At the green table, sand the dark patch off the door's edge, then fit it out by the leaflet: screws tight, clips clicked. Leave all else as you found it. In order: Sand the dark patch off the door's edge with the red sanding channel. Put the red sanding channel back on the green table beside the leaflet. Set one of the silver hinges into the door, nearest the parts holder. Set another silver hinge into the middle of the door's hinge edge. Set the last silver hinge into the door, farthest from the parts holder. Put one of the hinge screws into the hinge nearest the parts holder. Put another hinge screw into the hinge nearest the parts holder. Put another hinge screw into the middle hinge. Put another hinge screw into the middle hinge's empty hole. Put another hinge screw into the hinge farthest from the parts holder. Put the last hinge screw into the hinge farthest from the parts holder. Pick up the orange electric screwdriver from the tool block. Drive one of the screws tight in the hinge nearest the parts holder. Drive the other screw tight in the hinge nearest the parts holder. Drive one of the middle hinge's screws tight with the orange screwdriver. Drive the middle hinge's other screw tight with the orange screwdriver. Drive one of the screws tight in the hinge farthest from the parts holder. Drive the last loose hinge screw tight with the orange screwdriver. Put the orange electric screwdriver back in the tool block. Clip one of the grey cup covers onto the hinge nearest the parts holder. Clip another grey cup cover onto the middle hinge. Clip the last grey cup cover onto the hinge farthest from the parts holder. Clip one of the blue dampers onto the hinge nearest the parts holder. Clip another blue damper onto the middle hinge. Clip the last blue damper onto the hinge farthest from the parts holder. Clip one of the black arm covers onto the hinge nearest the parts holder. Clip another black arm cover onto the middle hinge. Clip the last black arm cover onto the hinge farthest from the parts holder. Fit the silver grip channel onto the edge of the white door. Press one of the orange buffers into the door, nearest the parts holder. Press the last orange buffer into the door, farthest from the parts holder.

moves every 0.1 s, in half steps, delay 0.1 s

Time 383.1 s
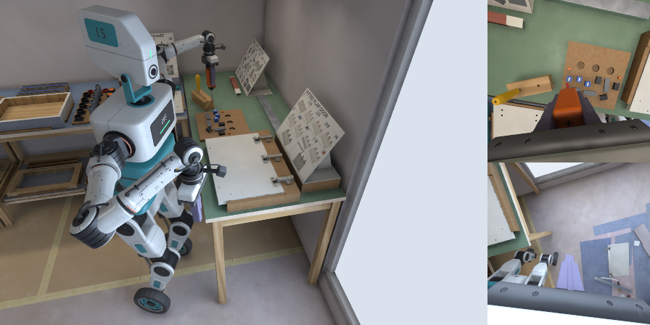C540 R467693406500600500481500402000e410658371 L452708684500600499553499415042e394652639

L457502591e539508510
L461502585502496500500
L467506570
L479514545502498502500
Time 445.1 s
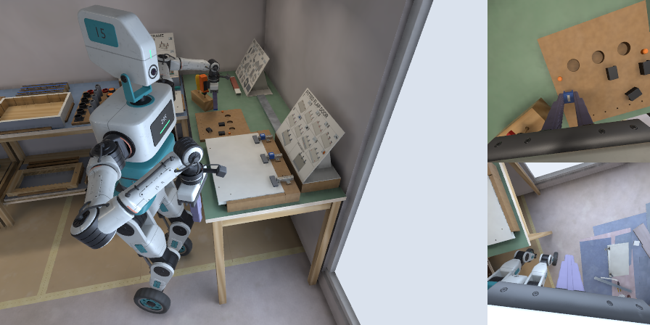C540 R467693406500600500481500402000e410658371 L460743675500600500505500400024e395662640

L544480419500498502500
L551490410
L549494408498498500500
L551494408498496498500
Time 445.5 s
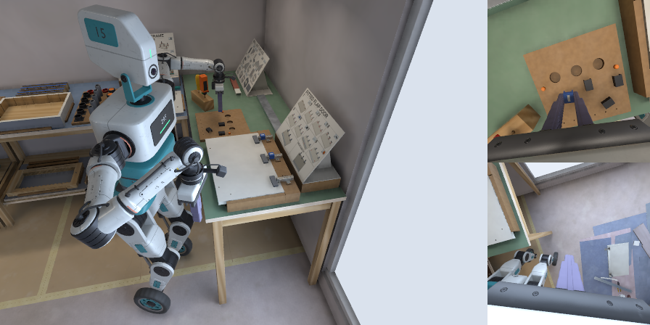C540 R467693406500600500481500402000e410658371 L470739656500600501507501400024e398661640

L551494408e533506507
L551494408498498500500e543510507
L551494408498496500500
L551494408
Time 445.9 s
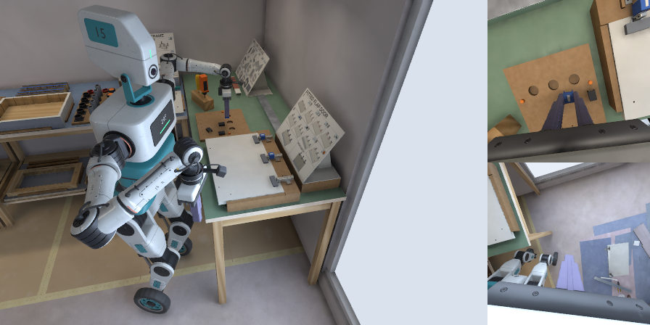C540 R467692406500600500481500402000e410658371 L482738636500600500510500400024e407662642

L549494408500498500500
L549494408500498500500
L549496410498498500500
L549496410498496500500
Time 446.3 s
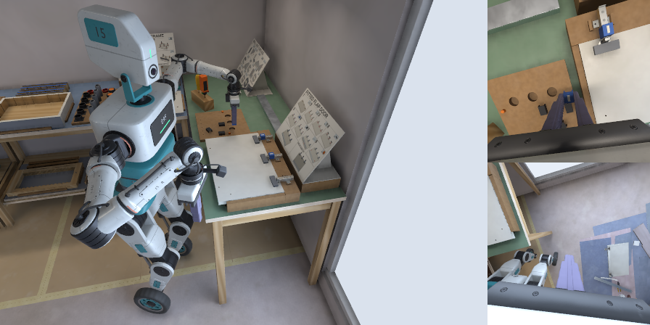C540 R467693406500600500481500402000e410658371 L493737615499600501511501401024e423663642

L551496408
L551496408500498498500
L549496408
L551496408498498500500
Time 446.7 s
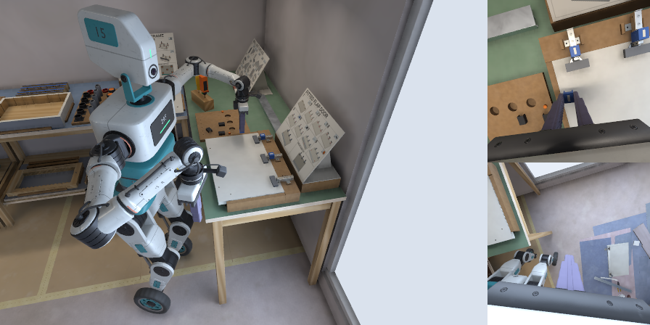C540 R467693406500600500481500402000e410658371 L503736594500600501513501401024e442665637

L551496410498496500500
L549498410e582500455
L551498408500498498500e581496447
L551498408500496498500
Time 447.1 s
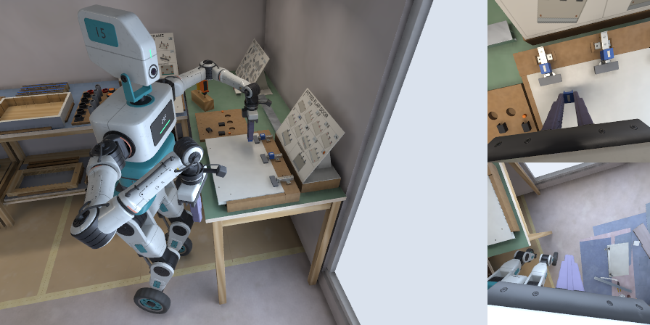C540 R467693406500600500481500402000e410658371 L515735574499600500515500401024e461665626

L549500408
L551498410500498498500
L551498410500498498500
L551500408500498498500
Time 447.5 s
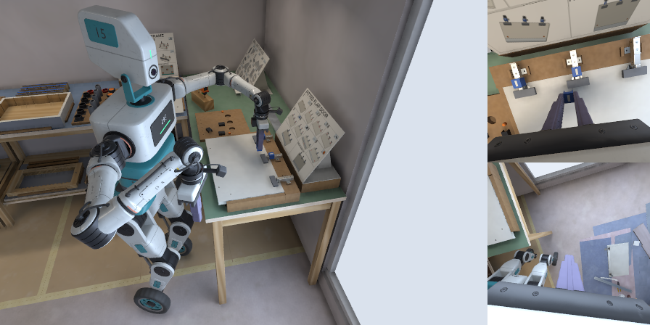C540 R467692406500600500481500402000e410658371 L526735554499600500518501402024e477666610

L549500408500498498500
L549500408498498498500
L551500408498496498500
L551500410
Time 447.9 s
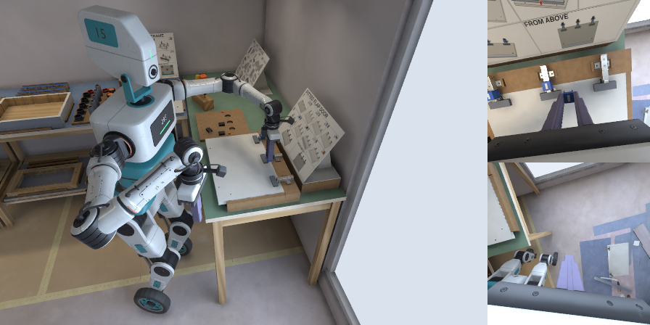C540 R467692406500600500481500402000e410658371 L537735533499600500520500402024e488667589

L549500410500498498500
L546502419500498498500
L539508431500498498500
L526518457
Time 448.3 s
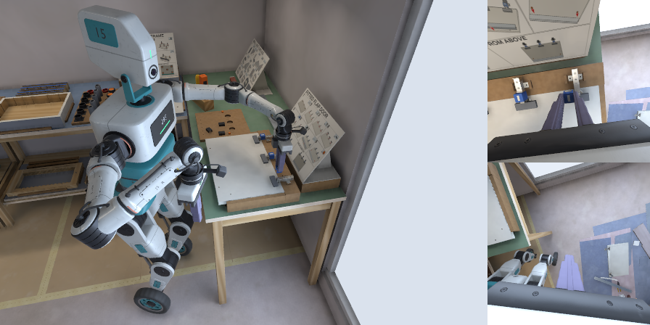C540 R467693406500600500481500402000e410658371 L546736515499600500522500402024e492667565

L512524483
R500500502 L506518497
hold
hold
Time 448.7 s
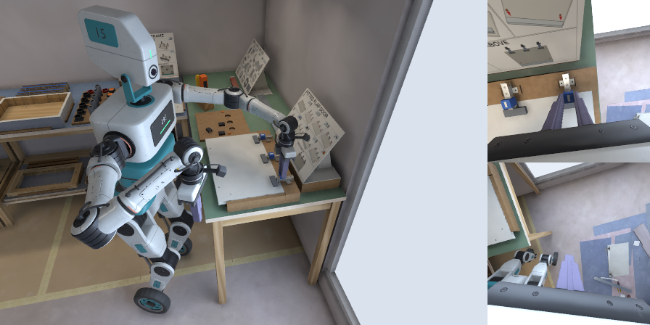C540 R467693406500600500481500402000e410658371 L548740512500600500522500402024e491669561

hold
L500508500
L500518500
L500522500
L500520500
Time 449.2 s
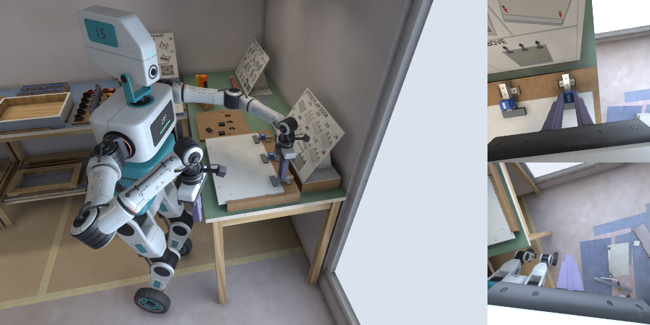C540 R467693406500600500481500402000e410658371 L548742512500600500522500402024e491670561

L500522500
L500522500
L500532500
L500538500
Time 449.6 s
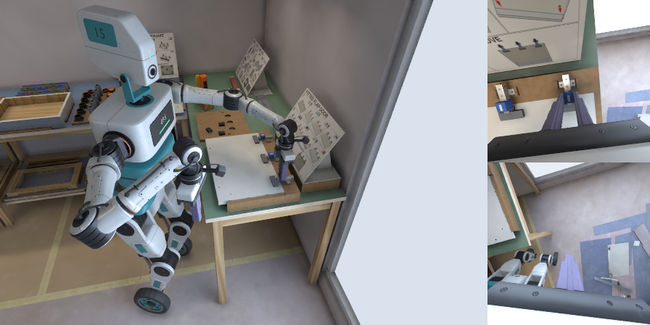C540 R467692407500600500481500402000e410658371 L548744512500600500522500402024e491671561

R504502498 L502538498
hold
R506502499
hold
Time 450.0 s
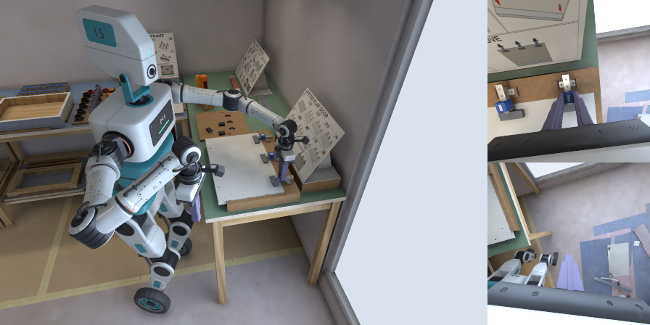C540 R466692406501600500481500402000e410658371 L548744512500600500522500402024e491671560

L502536498
L502520498
L502504498
L502500498
L502500500500500500512
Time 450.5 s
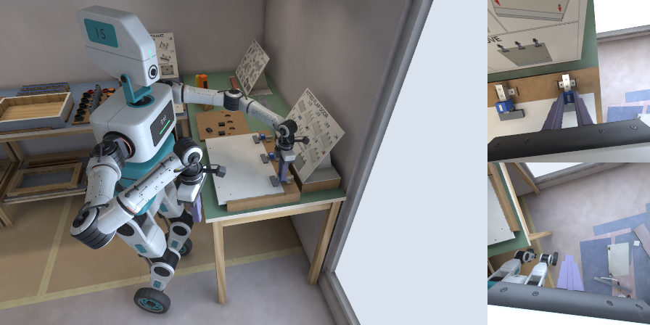C540 R467693406500600500481500402000e410659371 L548744512500600500522500402024e491671561

hold
R502500500
hold
hold
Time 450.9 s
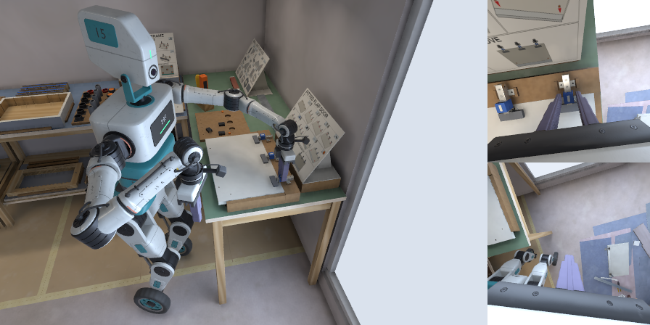C540 R467692406500600500481500402000e410658371 L548744512500600500522500402036e491671561

hold
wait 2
L498482502
L492466505
L472472521
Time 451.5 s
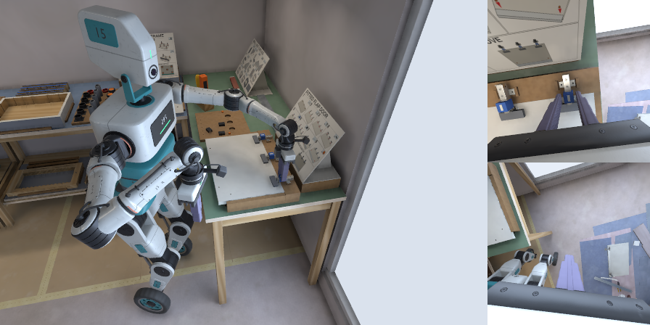C540 R467692406500600500481500402000e410658371 L548741513500600500522500402036e491669563

L450488540
R500500502 L435496555
L430500558
L435502551
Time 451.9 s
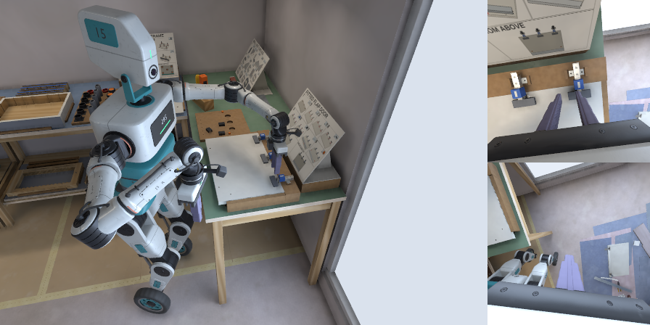C540 R467692406500600500481500402000e410658371 L536738522501600500522500402036e489668584

L444502542e480492562
L459500531
L472500521
L485502512
